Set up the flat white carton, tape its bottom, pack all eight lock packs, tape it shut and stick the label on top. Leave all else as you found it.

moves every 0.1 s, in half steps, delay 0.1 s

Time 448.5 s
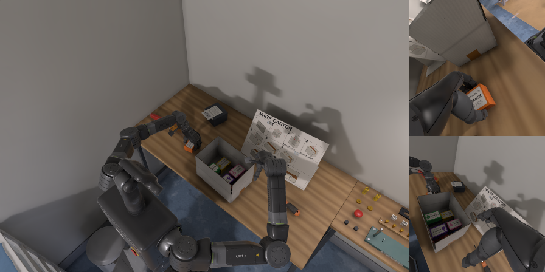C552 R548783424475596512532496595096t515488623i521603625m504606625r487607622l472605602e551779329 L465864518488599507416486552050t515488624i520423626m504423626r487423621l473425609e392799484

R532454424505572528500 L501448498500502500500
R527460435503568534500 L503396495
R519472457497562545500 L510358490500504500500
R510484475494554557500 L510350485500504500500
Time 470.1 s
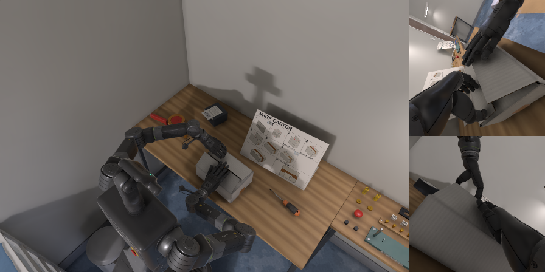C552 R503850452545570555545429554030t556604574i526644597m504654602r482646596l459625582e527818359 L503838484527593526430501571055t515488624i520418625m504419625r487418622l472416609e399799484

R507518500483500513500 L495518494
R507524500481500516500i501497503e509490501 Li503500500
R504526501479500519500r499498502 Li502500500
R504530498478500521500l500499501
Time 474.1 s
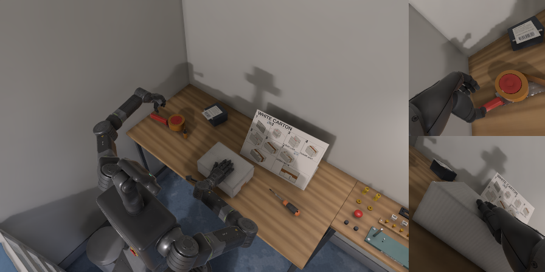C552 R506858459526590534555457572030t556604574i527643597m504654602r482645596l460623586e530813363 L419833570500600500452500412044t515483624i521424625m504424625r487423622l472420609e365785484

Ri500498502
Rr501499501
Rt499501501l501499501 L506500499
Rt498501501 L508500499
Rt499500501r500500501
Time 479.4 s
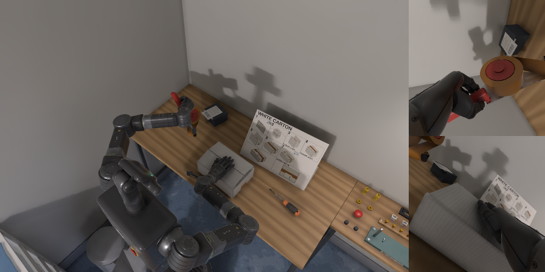C552 R507854463524591533554460574026t553604574i526640600m505650606r482644598l461621586e530810366 L458799537446555564428511431016t517469624i522438626m504438623r487440622l472440609e389780489

R510526507t500500501i501501499m500503497 L586440377518546498500
R504532498t501499501i501501499m500501499 L585442378520544500500
R502534497m500501500 L586446380521544498500e550486499
R502526497i501500500m499500500 L588450381521546498500e554484497
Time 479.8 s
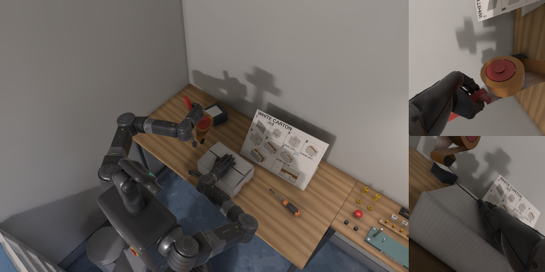C552 R509857466524591534553459574029t555605573i527644596m505653602r482645597l460623585e529811366 L478786513472543586410519461017t516470624i522439626m504438623r487439622l472439610e398777489

R501520496i500499500 L589454379521546498500e558486495
R501512496t501498502i500499500 L588460376520548500500e564488489
Ri499498502 L588462376521548498500e567488486
Rt502498502 L586466380521548498500e562488485
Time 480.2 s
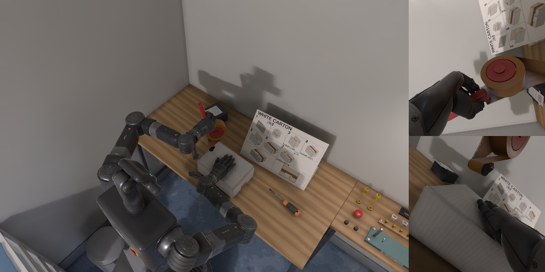C552 R509859466524591534553458574031t554605574i527645595m505655600r482646596l460623585e528811366 L496778490501531595403522494017t516470624i522439626m504438623r487439622l472439610e410774488

Rm500497503 L588470381521548498500e566490481
Rt503498502m499497504r500498503 L588474381521548498500e566488476
Rt502498502i499497503 L589478379521548498500e561490477
Rt501499502r500497504 L591482380521548498500i498516493m501503499r501506498l501503499e560490474
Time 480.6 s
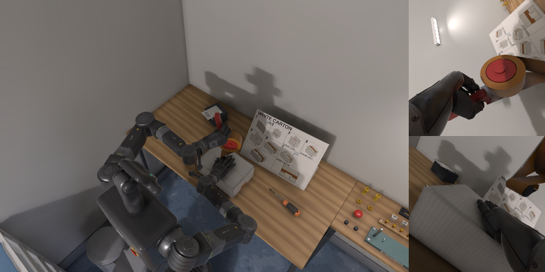C552 R509859466524591534553458574031t555604574i527645595m505655600r482646596l460623585e529811367 L512773470528519594405522524017t515470624i522439625m504438623r487439622l472439610e420772485

Ri499497504m499496505r500498502 L589486382521550498500e557490472
Rt501499501i499498503r500499501 L589492382521550498500e555492471
Ri499497504 L588494384521550498500e556492466
Rt502499501r500497503 L566494415516536499500
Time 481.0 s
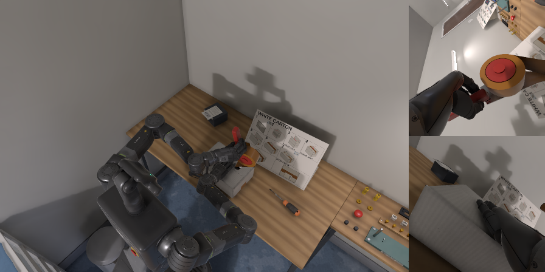C552 R509859466524591534553458574031t555604575i527644596m504655601r482646596l460623585e528811367 L533770444560504580421515559017t515470624i520439625m505438623r487439622l472440609e435770477

Rm500495505 L533496457
Ri499496504r500496504 L507496490501506498500
Rt502498501i499496504m499496504 L498498503498502499500
Rm499496505
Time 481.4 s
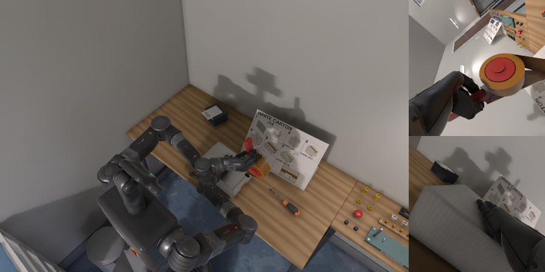C552 R509859466524591534553458574030t556604574i527644596m505654601r482645597l460623585e529811367 L540769435569500572428512569017t515470624i520439625m505438623r487439622l472440609e438770475

Rt502499501i499496504m499496505
Rt501499501i499496505
Rr500497504 L498496499
Rt501499501 L496496499
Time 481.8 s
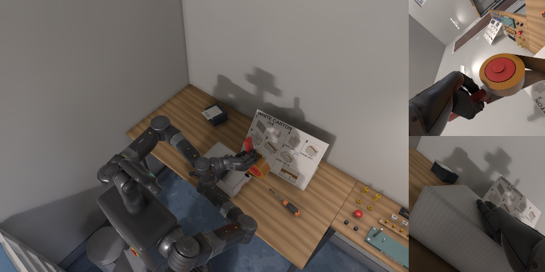C552 R509859466524591535553458574030t555604574i527643597m504654602r482645597l460623585e529811366 L540770435570500572429512569017t515470624i520439625m505438623r487439622l472440609e437770476

Rt501499501 L493494500
hold
Rt500499501r500497503
Ri499497504
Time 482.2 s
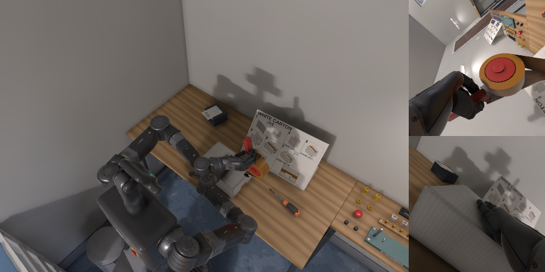C552 R509858466524591535553458574030t555604574i527643597m504654602r482645598l460623585e529811366 L539769435570500572429512569017t515470624i520439625m505438623r487439622l472440609e437770476

Rt502499501
Rt503498501m499496504 L503512502
Ri499493507 L512556511
Rt500499501m499495504 L519600521e495572497
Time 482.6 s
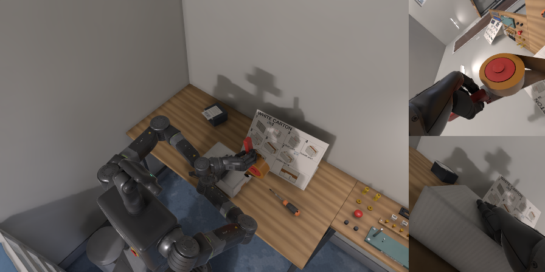C552 R509858466524591535553458574030t555604574i527643597m504653602r482645598l460623585e529811366 L540771436569500572429512569017t515470624i520439625m505438623r487439622l472440609e437770476

Rt501499501i499494506 L518616520e496576492
Rt500500501i499497503 L510606514e494570491
Ri499498502m499495506r500498502 L502592504e494564488
Rt501499501i499498502m499495505 L498578499e494554488
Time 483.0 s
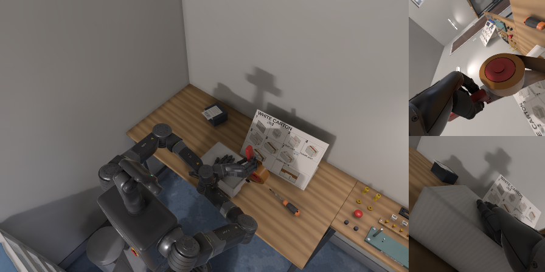C552 R509858466524591535553458574029t555604574i527643597m504653602r482644598l460623585e529811366 L543792439569500572428512569017t515470624i520439625m505438623r487439622l472440609e436783475

Rt500499501m500495506 L498544499
Ri499497502
Rt500499501 L498498499498498499500
Rm499496505 L498496499
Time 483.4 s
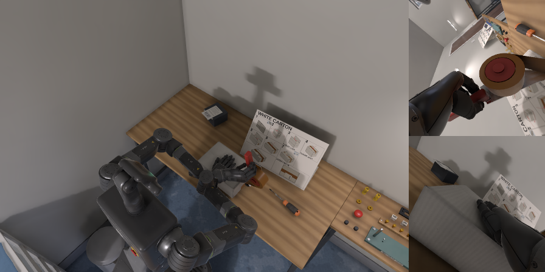C552 R509858466524591535553458574030t555604574i527643596m504653602r482645597l460623585e529811366 L543801439569500572428512569017t515470624i520439625m505438623r487439622l472440609e435790473

Rt498500502i500498502
Rt497500502i500499502 L500494500500500500500t500472490i500515495m499502500l500503499
Rt496501502 L492496504510500510500
Rt495501502r500498503 L485496511524500525500
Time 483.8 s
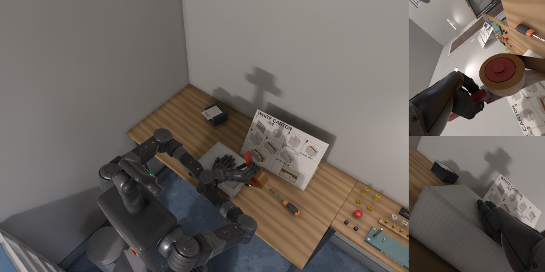C552 R509859466524591535553458574030t554604574i526644596m504654601r482645597l460623585e528811366 L543801439569501572428512568017t515470624i521439625m504438624r487439622l472440609e435791473

Ri500497504m500495505 L482498512536500536500
Rt497500501 L487498508541500542500e517404507
Rt498499501 L492498504542500545500i499520493m501504499r501505498l500499501
Rt499499501r501497503 L496496502545498547500t494476490i499523492r501503499l500498501
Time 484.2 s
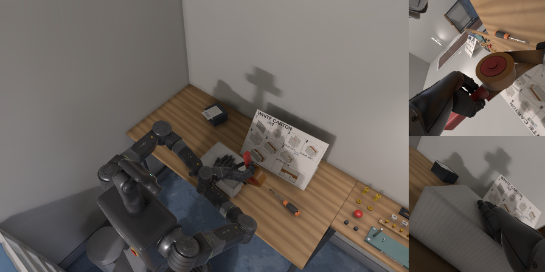C552 R509859466524591535553458574029t553605575i526644597m504654601r482645597l460623585e528811366 L540801441569500572429479568016t521467624i521434626m504438624r488443621l472443608e436779476

Rt497500501i500497503m500495506 L496496502545498547500
Ri500497503m500495506 L497498500545498547500t488477490i500522492m500502499l500499500
Rt498501501r500498502 L496494502533498536500t485478490m500500499
Rt498501501 L496492502t482479491i501523492m500501499
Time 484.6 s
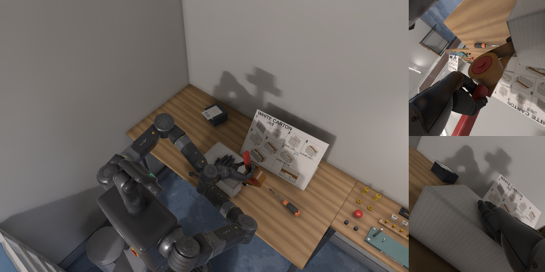C552 R509858466524591535553458574029t552605575i527643597m505654602r483645597l460623585e529811366 L540801441569499572442439555013t529464623i519432627m504441623r488445620l472440609e443758470

Rt497501501m500495505 L494490508493498495500t479481491
Rt498500501 L491492513473500473500e473542527
Rt497500501 L487494518460500459500e456570540
L486494520455500453500e450588538
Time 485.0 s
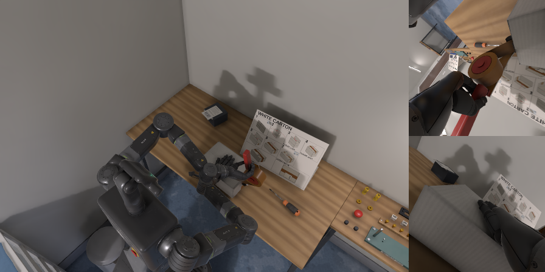C552 R509859466524591535553458574029t552605574i527644596m505654601r483645597l460623585e529812367 L540800442569500572435455562014t525464623i519432627m504440623r488445620l472440609e439764474

Rt501499501m499494506r500497503 L489492519455498453500
Rt503498500 L487496518455498453500t483480491i500527490m500505498l500501500
L486492520454500450500
Rr500497503 L483486524454500447500e448596507
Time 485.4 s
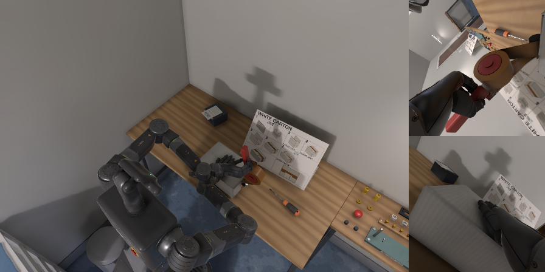C552 R509859466524591535553458574029t552605574i527643597m504653601r483645597l460623585e529811366 L538799445569501573428492568016t519467624i520435626m504438624r488443621l472441609e432778478

Rt504498501m499494507r500497504 L476476537452500446500i501522492r500504498l500499500e443588504
L468466548452500446500t491475489i501519493e437578502
Rt505498501 L473470542465500460500i500516494
Rt502499501m499494506 L485482521482500480500t495472488i498511496m500504498l500502499
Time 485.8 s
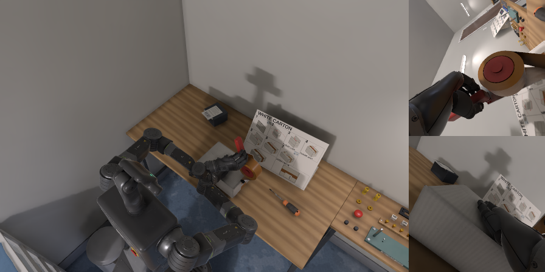C552 R509858466524591535553458574029t553604574i527643597m505653602r483645598l460623585e529811366 L533795453569501573433539563017t512472624i523441625m504440623r487440621l472439609e421796479

Rt500500501i499497503
Rr500498503 L500498497t500470489i498507498m500502499
Rt499500501
Rt498500501r500498502 L496498502498500499500t501470489i499508497
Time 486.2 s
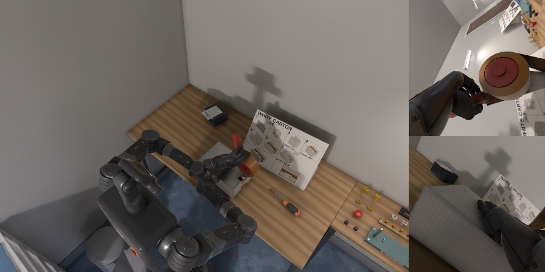C552 R509858466524591535553458573029t553604574i527643597m504653602r482645598l460623585e528811366 L532794455569500572435544562017t510473624i521442625m504440623r487439622l472438609e418799479

Ri500497504 L487502515496500495500t502470489
L477506528495500494500l500503500
L473508535t502470489
L474510533500500503500t502470489i500510496m501503499
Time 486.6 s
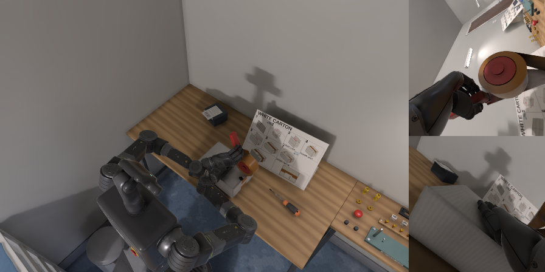C552 R509858466525590535553457573029t553604575i527643597m504653602r482644599l460623585e528811366 L529795459569500572436547561017t511472624i521441625m504439623r487439621l472439610e413801480

Ri500498503m500495506r500499501 L477510528511500513500t502471489r501507497
Rt499500500r500499500 L478510524519500521500i499512496m500504499l499501500
Rt502500499i500498502r500499500 L479510519528500530500t500473490i498514495e477444525
Rt503500499r500499500 L478512521528500530500t498474490i498516494m500505498l501500500e477440525
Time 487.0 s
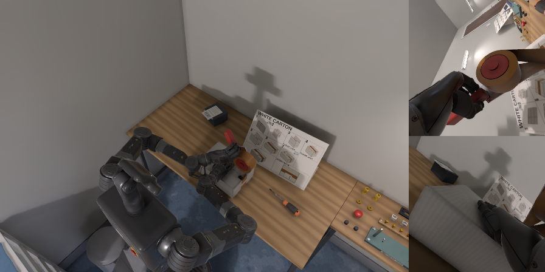C552 R509858466525590535553457573029t552604575i527643597m504653602r482644598l460623585e528811366 L525797463569501572432536564017t515469624i522437626m504439624r488441621l471440609e408798483

Ri500497503m500495505r500499499 L469510529i499519493l501499500
Rt502500500i500498501r500500498 L464506536t494476490i500521492r500502499
Rr500501496 L474502526
Ri500499501r500502495 Lt491476491i500523492l500501499
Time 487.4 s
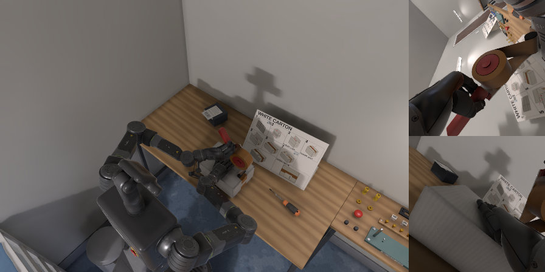C552 R509858466525590535553457573029t556604574i526643598m504653602r482644598l460623585e528811366 L519798469569501572429523567016t519468624i521435626m504440623r488445619l472440609e401790487

Rt501499500i500499500r500502494
Rt501500500i501498500r500500499
Rt499500500i501498500r500499503 L501500498t490476490m500505498
R500494493t499500500i501499500r500498505 L492498497
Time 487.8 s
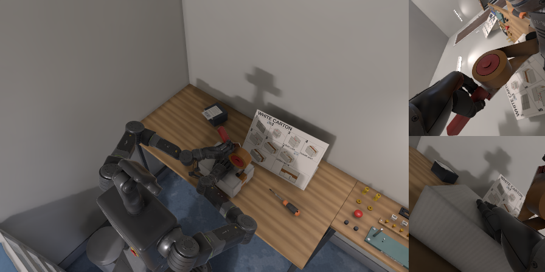C552 R509859466524591534553458574031t556604574i527644595m504654601r482646595l460623585e528811366 L519798470569501573429523567016t519468624i521435626m504440623r488445619l472441608e399790487

R497472488i500497501r500498504 L480496493
R465466456495500504500i500496502m500494507r500499502e513490489 L475496497502502504500
R420476413i500500501e505510479 L479496502t489476490
R406498398m500502497e495526477 L481496509
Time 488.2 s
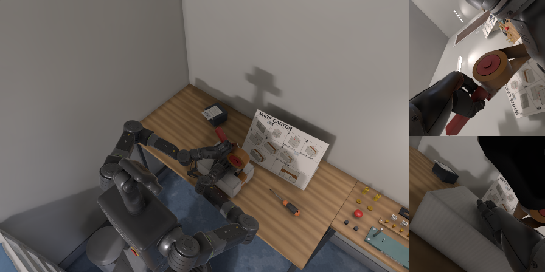C552 R505855461523592532554460575026t555604574i527640597m504649607r482645598l460623585e530810366 L516798470569502572430523567016t519468624i521435626m504440623r488445619l472441608e397790487

R423514418i500502500m500504495e487532481 L482498512
R459524454m500504495e488524489 L479500519t489476490r500500501
R482530480 L476500523
R496524495m500501500 L467500533
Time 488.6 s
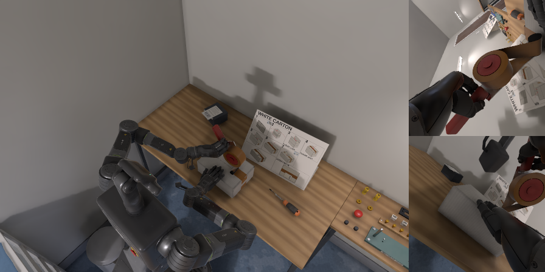C552 R492858447523592533554460574031t555604574i527644596m504654600r482646597l460623585e528816362 L511797473569501572430523567016t518468624i521435626m504439624r488444620l472441608e390789488

Rm500499502r500499501 L456500545m501505497r501502499e438484500
L445502556e426482496
R500508497i500497503m500498502 L443502560
Ri499497504m500498503 L443502560
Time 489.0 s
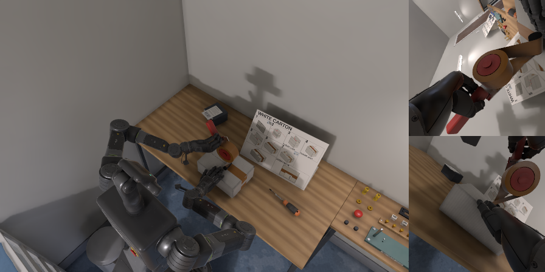C552 R492859447524591534553459574032t555604574i527645594m504656599r482647595l460623585e527816361 L503797481570501572430523567016t518468624i521435626m504439623r488444620l472441608e381787487

Rm500496504 L444500561
Ri500497504m500495506r501497503 L446500558
Ri500496505m501495506r501496504 L448500556r500501500
Rm501495506r501496505 L450502553e446486483
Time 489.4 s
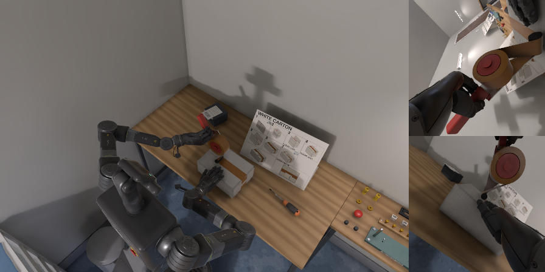C552 R492859447524591534553459574032t555604574i527645595m504656599r482647595l460623585e527817361 L491797494570501572430523567016t518468624i521435626m504439623r488444620l472441608e364785484

Ri500496505r501496504 L453502548
Rr501496505l500499501 L457502546
Ri500495505m501495506r501496505 L460500543
Rm501494506r501496505 L472502532
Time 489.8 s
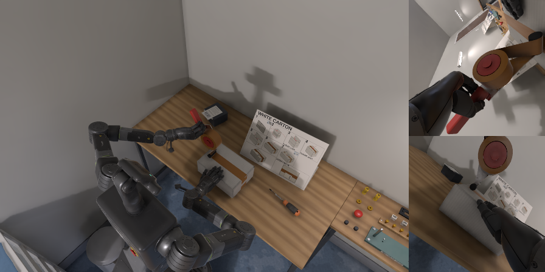C552 R492859447524591534553458574031t555604574i527645596m504655600r482646596l460623585e527816361 L482797502570501572430523568016t518468624i521435626m504439623r488444620l472441608e355783481

Ri500495505r501495505 L486500517
Rm501494506
hold
Ri500495505m501494507
Rr501495505 L503500500500500497500
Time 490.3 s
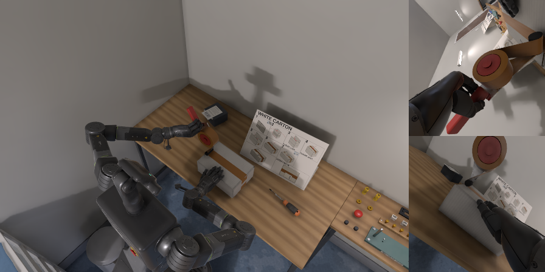C552 R492859448524591534553458574030t555604574i527644596m504654601r482645597l460622585e527816361 L480797504570501572430523567016t518468624i521435626m504439623r488444620l472441608e354782480

Ri500495506r501495506 L505496503487500483500
Ri500495506m501493507 L505494506475500473500
L502494511472500467500t490475489i499521492
L498498513475500473500i499518493r500504498
